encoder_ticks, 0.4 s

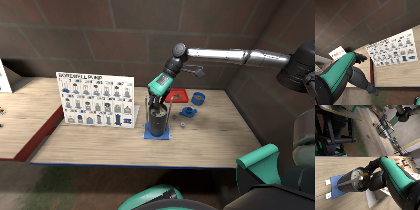R joints 111 57 -110 102 135 -70 -86, 431 -158 968, 5 6 -100, -45 89 3, 17, tips 15 31 124, 24 63 125, 5 62 124, -10 40 59, -21 40 53. L joints 92 62 -40 120 80 -109 47, 426 246 1210, 0 0 -100, -100 0 0, 96, tips 15 12 123, 21 -106 124, 4 -106 125, -13 -107 122, -28 -104 102. Torso joints 254. Base. Head -20 40. Camera 129 -30 1308, 64 -26 -72, -34 -94 4
3309,2701,802,3203,3579,1250,1074,17,15,31,124,24,63,125,5,62,124,-10,40,59,-21,40,53,3094,2759,1596,3410,2953,809,2586,96,15,12,123,21,-106,124,4,-106,125,-13,-107,122,-28,-104,102,254,0,0,2048,1820,2504

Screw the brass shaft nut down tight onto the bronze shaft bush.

3413,2845,702,3436,3272,1550,1716,2,18,58,113,22,51,121,6,51,120,-10,41,57,-21,41,52,3089,2762,1596,3411,2952,813,2584,96,15,12,123,21,-106,124,4,-106,125,-13,-107,122,-28,-104,102,256,0,0,2048,1820,2504
